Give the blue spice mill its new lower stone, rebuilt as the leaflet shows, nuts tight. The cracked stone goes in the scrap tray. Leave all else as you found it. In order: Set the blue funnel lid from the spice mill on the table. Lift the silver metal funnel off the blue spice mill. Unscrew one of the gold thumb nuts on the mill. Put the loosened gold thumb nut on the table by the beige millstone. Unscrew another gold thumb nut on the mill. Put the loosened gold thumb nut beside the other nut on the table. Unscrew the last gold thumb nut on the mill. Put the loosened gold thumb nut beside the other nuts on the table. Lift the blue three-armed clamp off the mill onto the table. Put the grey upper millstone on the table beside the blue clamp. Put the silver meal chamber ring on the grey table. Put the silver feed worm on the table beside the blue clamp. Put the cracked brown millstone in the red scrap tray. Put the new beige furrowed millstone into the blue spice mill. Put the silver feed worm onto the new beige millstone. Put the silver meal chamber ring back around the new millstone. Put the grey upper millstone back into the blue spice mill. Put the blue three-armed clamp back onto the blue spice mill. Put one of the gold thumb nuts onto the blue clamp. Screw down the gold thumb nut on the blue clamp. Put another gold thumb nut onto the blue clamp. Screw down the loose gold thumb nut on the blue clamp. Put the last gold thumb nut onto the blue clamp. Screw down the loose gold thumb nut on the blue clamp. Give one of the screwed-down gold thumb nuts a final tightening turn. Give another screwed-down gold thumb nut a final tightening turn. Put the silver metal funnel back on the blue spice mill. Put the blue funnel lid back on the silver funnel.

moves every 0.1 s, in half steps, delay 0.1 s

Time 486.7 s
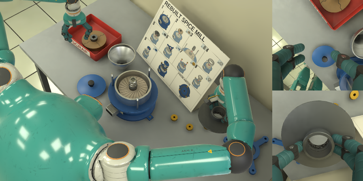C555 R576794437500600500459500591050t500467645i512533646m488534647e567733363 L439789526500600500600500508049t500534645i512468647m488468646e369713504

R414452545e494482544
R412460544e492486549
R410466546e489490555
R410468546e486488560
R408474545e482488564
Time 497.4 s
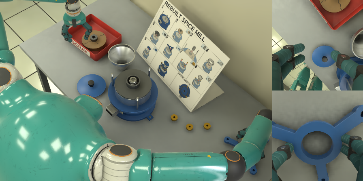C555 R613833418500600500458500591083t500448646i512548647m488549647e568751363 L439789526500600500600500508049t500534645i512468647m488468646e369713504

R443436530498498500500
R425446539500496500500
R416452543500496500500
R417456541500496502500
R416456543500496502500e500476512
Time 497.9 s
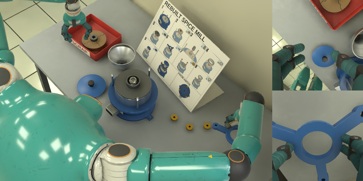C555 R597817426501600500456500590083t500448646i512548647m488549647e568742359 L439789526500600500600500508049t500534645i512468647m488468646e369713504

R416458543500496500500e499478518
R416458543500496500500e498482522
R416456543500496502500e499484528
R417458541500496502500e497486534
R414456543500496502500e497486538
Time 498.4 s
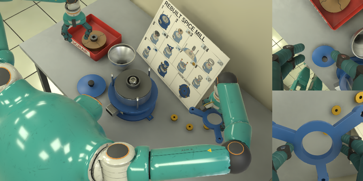C555 R573805438501600500452500588083t500448646i512548647m488549647e568736364 L439789526500600500600500508049t500534645i512468647m488468646e369713504

R416454543500496500500e494484544
R416460543500496502500e492488549
R418456545e490486553
R416460543500496500500e485486556
R414460543500494500500e482484560
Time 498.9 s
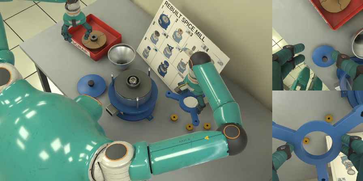C555 R550793450500600500450500586083t500448646i512548647m488549647e566732377 L439789526500600500600500508049t500534645i512468647m488468646e369713504

R414464545e477484565
R412476544500496502500e475490568
R409478548
R410486546500496500500
R410490546500496500500
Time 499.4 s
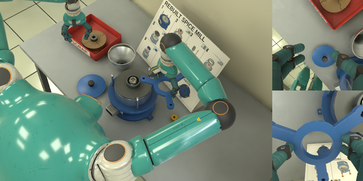C555 R525785462500600500446500584083t500448646i512548647m488549647e559729395 L439789526500600500600500508049t500534645i512468647m488468646e369713504

R407496547500496500500
R412504546502496500500
R417516541502496500500e449504562
R437530531e461508545
R469540514
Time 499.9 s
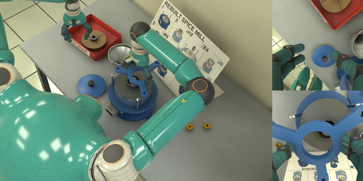C555 R503785474500600500443500582083t500448646i512548647m488549647e546730415 L439789526500600500600500508049t500534645i512468647m488468646e369713504

R493538503
hold
R500502500500498500500
R500498500
hold
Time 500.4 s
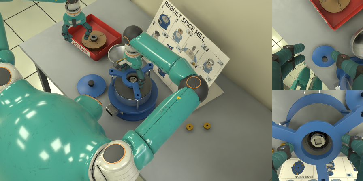C555 R497793477500600500443500582083t500448646i512548647m488549647e543733418 L439789526500600500600500508049t500534645i512468647m488468646e369713504

R500500500
R500504502500502500500
R500508502
R500508500500502500500
R500508500
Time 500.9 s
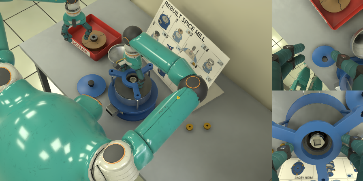C555 R496794477500600500443500582083t500448646i512548647m488549647e543734418 L439789526500600500600500508049t500534645i512468647m488468646e369713504

R500510500
R500510500
R500508500
R500508500
R500508500
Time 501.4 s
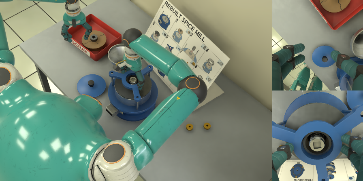C555 R496797477500600500443500582083t500448646i512548647m488549647e543735419 L439789526500600500600500508049t500534645i512468647m488468646e369713504

R500510500
R500510500
R500510500
R500508500
R500508500
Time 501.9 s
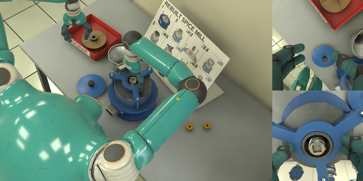C555 R496800477500600500443500582083t500448646i512548647m488549647e543737419 L439789526500600500600500508049t500534645i512468647m488468646e369713504

R500508500
R500508500
hold
hold
R500498500
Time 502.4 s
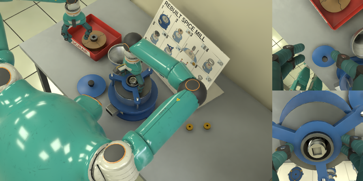C555 R496802477500600501443499582083t500448646i512548647m488549646e543738418 L439789525500600500600500508049t500534645i512468647m488468646e369713504

hold
hold
R500498500500500500500
R500500500t500519499i500485499m500485499
Rt500503500i500497500m500497500
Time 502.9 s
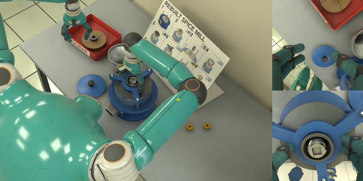C555 R496802477500600500443500582083t500448646i512548647m488549647e543738418 L439789526500600500600500508049t500534645i512468647m488468646e369713504

Rt500499500i500501500m500501500
Rt500498500i500503500m500503500
R500500500t500497500i500504500m500504500
Rt500495500i500506500m500506500
Rt500493500i500508500m500507500
Rt500496500
hold
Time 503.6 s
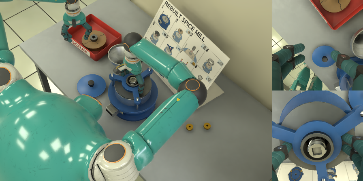C555 R496802477500600500443500582096t500442645i512555647m488555647e543738418 L439789526500600500600500508049t500534645i512468647m488468646e369713504

hold
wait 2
R500494500
R500476500
R500460500
R500452500
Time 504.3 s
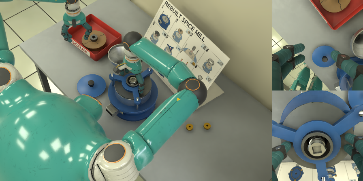C555 R496800477500600500443500582101t500440645i512558647m488558647e543737418 L439789526500600500600500508049t500534645i512468647m488468646e369713504

R500458500
R500478498
hold
hold
hold
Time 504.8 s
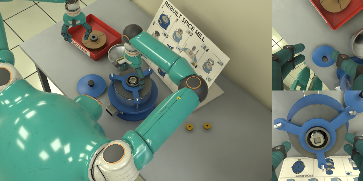C555 R496791477500600500443500582101t500440645i512558647m488558647e543733418 L439789526500600500600500508049t500534645i512468647m488468646e369713504

R525496488500502500500t500509500i500493500m500493500
R552492475500504500500t500514500i500488500m500488500
R572490465500506500500i500488500m500488500
R586488457498506500500i500488500m500488500e547488436
R590488456498506500500t500503500i500488500m500488500e546486431
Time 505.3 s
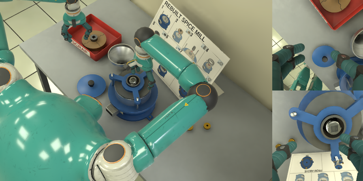C555 R509790471500600500446500584078t500453646i512547647m488547647e550733411 L439789526500600500600500508049t500534645i512468647m488468646e369713504

R592490457500506500500t500503500i500488500m500488500e542492429
R592498457500506500500t500505500i500488500m500488500e538500430
R588502458500506500500t500508500i500488500m500488500e531500433
R579530460498506500500t500510500i500495500m500495500
R563558469498506498500t500512500i500495500m500495500
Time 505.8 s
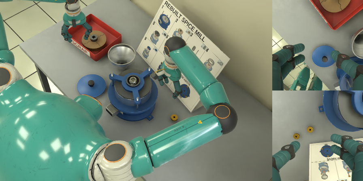C555 R534789459500600500451499587054t500459646i512530647m488531647e561731391 L439789526500600500600500508049t500534645i512468647m488468646e369713504

R538582481t500511500i500497500m500497500
R518596491500502500500t500505499i500493499m500493499
R504598499t500503500i500498500m500498500
R500594500t500507499i500495499m500495499e499542506
R498576500t500515496i500490497m500491497
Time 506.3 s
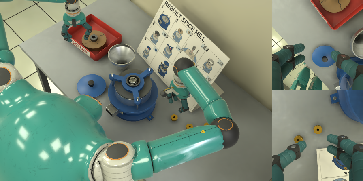C555 R541813456500600499453500588038t500470645i512525646m488525646e564742385 L439789526500600500600500508049t500534645i512468647m488468646e369713504

R500556500t500501500i500502500m500501500
R500530500i500504501m500504501
hold
hold
hold
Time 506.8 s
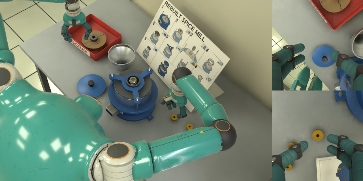C555 R541824456500600500453500588035t500473645i512526646m488526646e564748386 L439789526500600500600500508049t500534645i512468647m488468646e369713504

R500520498
R500542498
R498546498
R500538500
R502528500
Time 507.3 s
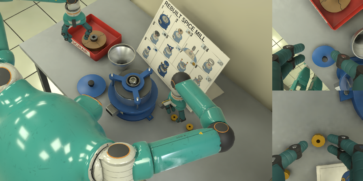C555 R541831455500600500453500588036t500473645i512526647m488526646e563752387 L439789526500600500600500508049t500534645i512468647m488468646e369713504

R498524500
hold
R500504500
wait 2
Rt500504500i500496500m500496500
Ri500495500m500495500
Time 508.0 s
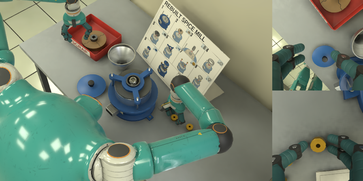C555 R541835455500600500453500588036t500473645i512526647m488526646e563755387 L439789526500600500600500508049t500534645i512468647m488468646e369713504

Rt500504500
Rt500504500i500495500m500495500
Rt500504500i500495500m500495500
Rt500504500i500495500
Rt500499500i500495500m500501500
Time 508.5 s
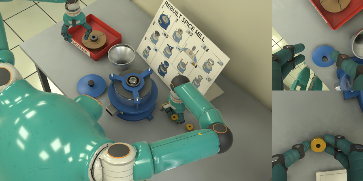C555 R541835455500600500453500588024t500478645i512519647m488520647e563755387 L439789526500600500600500508049t500534645i512468647m488468646e369713504

Rt500502499i500498499m500498499
Rt500507498i500495498m500494498
Rt500511497i500494498m500492498
R500498500t500508498i500495499m500494499
R500488500t500509497i500494498m500494498
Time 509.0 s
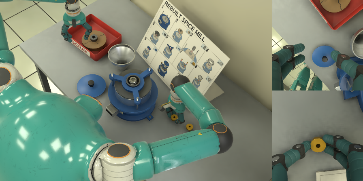C555 R541835455500600500453500588021t500480645i512518646m488519646e563755387 L439789526500600500600500508049t500534645i512468647m488468646e369713504

R500472502500498500500t500508497m500493498
R501450506500492500500t500509497i500492497m500492497
R502428513500480500500e501456504
R503412527500458500500
R505406540500438500500t500510497m500492498
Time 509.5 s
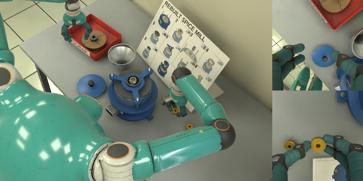C555 R541822457500600500443500582021t500480645i512517646m488519646e563749387 L439789526500600500600500508049t500534645i512468647m488468646e369713504

R505406546500426500500t500512496i500491497m500491497
R505406550500418500500t500513496m500490497
R494412554500408500500
R484422554500400500500i500490497e472466552
R470438551500392500500e469470553
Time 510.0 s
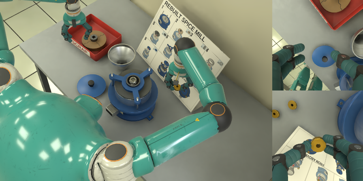C555 R541797471500600500402500518021t500480645i512517646m488519646e559738396 L439789526500600500600500508049t500534645i512468647m488468646e369713504

R458454549500390500500e468480551
R449468545500388500500e465490552
R445474544502388500500e464492550
R441482542502392500500e462496548
R439488541500392500500e458498547
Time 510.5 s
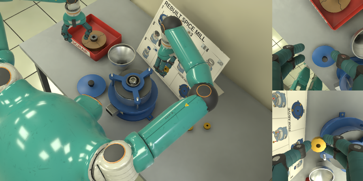C555 R528786484500600500436500424021t500480645i512517647m488519646e550733410 L439789526500600500600500508049t500534645i512468647m488468646e369713504

R439496539500392498500e456502547
R442506538502398500500e459508541
R463528523502434500500e475516526
R484542509502470500500
R498532502
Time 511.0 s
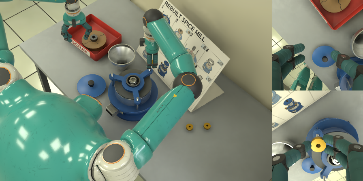C555 R514789492500600500512500401021t500480645i512517647m488519646e539734422 L439789526500600500600500508049t500534645i512468647m488468646e369713504

R500510500500498500500
hold
hold
hold
R502504500
R502508502
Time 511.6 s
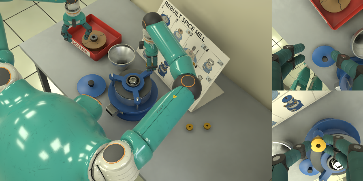C555 R514792492500600500514500401021t500480645i512517647m488519646e539737422 L439789526500600500600500508049t500534645i512468647m488468646e369713504

R502510502
R500508500
R500508500
R500510500
R500510500
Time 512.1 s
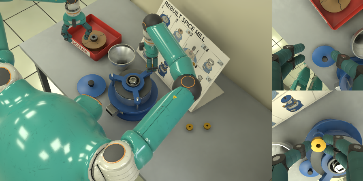C555 R514794493500600500514500401021t500480645i512517647m488519646e539738422 L439789526500600500600500508049t500534645i512468647m488468646e369713504

R500508500
R500508500
R500510500
hold
R500500500
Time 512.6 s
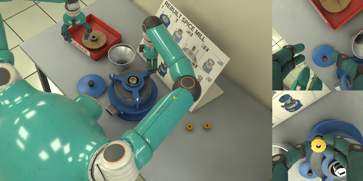C555 R514797493500600500514500401020t500481645i512517647m488519646e539739422 L439789526500600500600500508049t500534645i512468647m488468646e369713504

hold
hold
hold
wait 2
R500500500500520500500
R500500500500544500500
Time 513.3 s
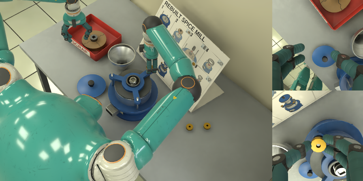C555 R514796493500600500514500401020t500481645i512517647m488519646e539739422 L439789526500600500600500508049t500534645i512468647m488468646e369713504

R500500500500572500500
R500500500500598500500
R500500500500608500500e500496500
R500500500500610500500
R500500502500610500500
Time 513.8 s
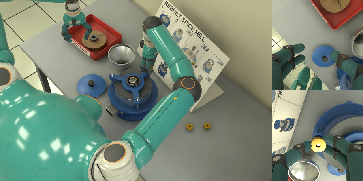C555 R514796492500600500443500418021t500481645i512517647m488519646e540739422 L439789526500600500600500508049t500534645i512468647m488468646e369713504

R500500502500612500500e500496500
R500500502500610500500
R500500502500610500500
R500500502500610500500e500496500
R500500502500612500500
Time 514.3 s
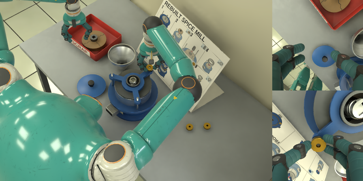C555 R514797492500600500400500498021t500481645i512518647m488519646e540739422 L439789525500600500600500508049t500534645i512468647m488468646e369713504

R500500502500612500500
R500500502500610500500
R500500502500612498500e498494500
R500502502500612498500
R502500502500610500500
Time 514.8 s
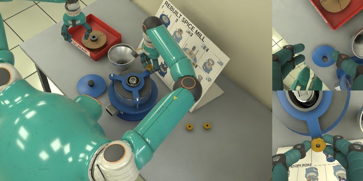C555 R514797492500600500460500591020t500480646i512517647m488518646e540738422 L439789526500600500600500508049t500534645i512468647m488468646e369713504

R502500502500610500500e500494500
R502502502500612500500
R502500502500612500500
R502500502500610500500e498494500
R502502502500610500500
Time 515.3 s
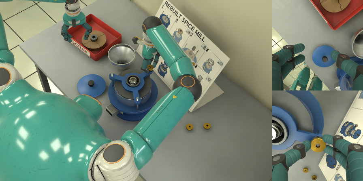C555 R514797492500600500560500580020t500480646i512517647m488518646e540738422 L439789526500600500600500508049t500534645i512468647m488468646e369713504

R502502500500612500500
R502502500498612500500
R500502500498612500500e498492502
R500502500500610498500
R500500500500610498500
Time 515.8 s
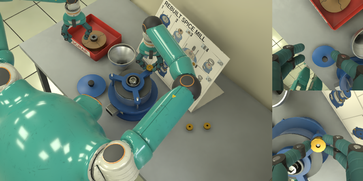C555 R514797493500600500599500487020t500480646i512517647m488518646e539736422 L439789526500600500600500508049t500534645i512468647m488468646e369713503

R500500500500604500500
R500502500500564500500
hold
hold
hold
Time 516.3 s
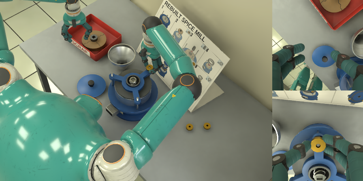C555 R514797493500600500567500426020t500480646i512517647m488518646e539736422 L439789526500600500600500508049t500534645i512468647m488468646e369713503

R500500502498496502500t500507498i500495499m500495499
R498500502498492502500t500499500i500499500m500499500
R498502500500484500500t500498500i500501500m500501500
R498502500502470500500t500497500i500502500m500503500e502494498
R498500500502436500500t500496500i500503500m500504500
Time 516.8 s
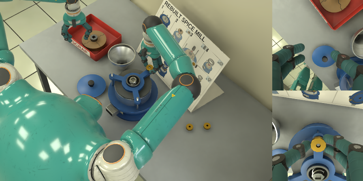C555 R514797493500600499572500430023t500479646i512518647m488519647e539736422 L439789526500600500600500508049t500534645i512468647m488468646e369713503

R500498500500404500500t500496500i500506500m500505500
R500500500500392500500i500505499
R500500500500388500500
R500500500500390500500i500501500e502500500
R500500500500388502500
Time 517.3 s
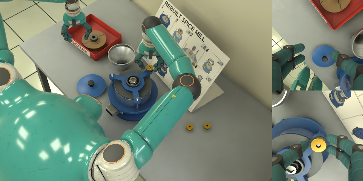C555 R513797492500600500600500508033t500474646i512525647m488524647e539737422 L439789526500600500600500508049t500534645i512468647m488468646e369713504

R500500500500388502500
R502498500502388500500e501500496
R502500498502388500500
R502500498500390500500
R500504498500390500500
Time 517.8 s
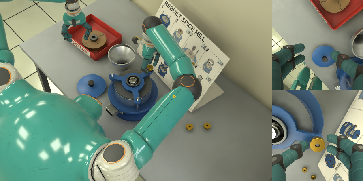C555 R514796492500600500541500591034t500474646i512525647m488525647e539737422 L439789526500600500600500508049t500534645i512468647m488468646e369713503

R500500500500390502500e500498500
R502498500500388500500
R502498502500388500500
R500500500500388500500
R500500500500388500500e500500500
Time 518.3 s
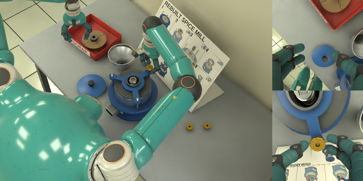C555 R514797492500600500440500580034t500474646i512525647m488525647e539738422 L439789526500600500600500508049t500534645i512468647m488468646e369713503

R500500502500388500500
R500500502500388500500
R500502500500388500500
R500500500500388502500e500498500
R500500502500388502500
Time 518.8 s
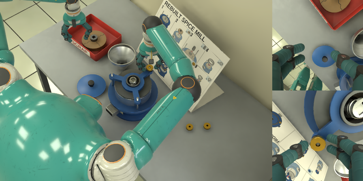C555 R514797492500600500400500497034t500474646i512525647m488525647e539740422 L439789526500600500600500508049t500534645i512468647m488468646e369713504

R500500502502390500500
R498500500502388500500
R500500500500388500500e500496500
R500500500500388500500
R500500500500394500500
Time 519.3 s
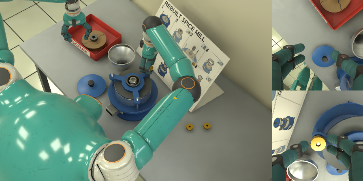C555 R514797493500600500464500407034t500474646i512525647m488525647e539739422 L439789526500600500600500508049t500534645i512468647m488468646e369713504

R500500500500436500500
R498500500500478500500
hold
R500500500
R502500500500502500500t500505500i500495500m500495500
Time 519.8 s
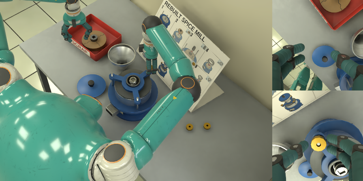C555 R514796493500600500514500401034t500474646i512525647m488525647e539740422 L439789526500600500600500508049t500534645i512468647m488468646e369713504

R502500500500506500500t500506500i500494500
R500500500500508500500t500506500i500494500m500495500
R500500500500508500500t500506500i500494500m500494500
R500500500500510500500t500502499i500498499m500499499
R500502500500510500500t500506498i500495498m500495498
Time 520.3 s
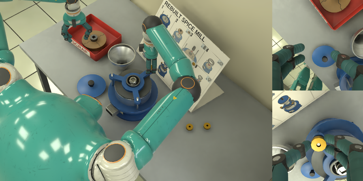C555 R514796493500600500509500400024t500479646i512520647m488521647e539740422 L439789526500600500600500508049t500534645i512468647m488468646e369713504

R500502500500516500500t500511496i500492497m500492497
R500500500500552500500t500514494i500489496m500489496e500494500
R500500500500592500500t500513495m500490497
R500500500500608500500t500511496i500491497m500491498
R500500500500612500500t500510497i500492498m500493498
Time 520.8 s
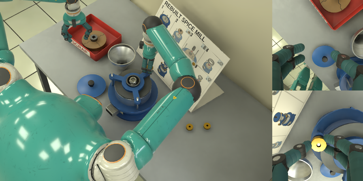C555 R514797493500600500458500409021t500481645i512519646m488519646e539739422 L439789526500600500600500508049t500534645i512468647m488468646e369713504

R500500500500612500500t500509497e500494500
R500500500500612500500t500510496i500491497m500492497
R498500500500612500500t500512496i500490497m500491497
R498500500498612500500t500513495i500489496m500490497
R498500500498614500500i500490497e500494502
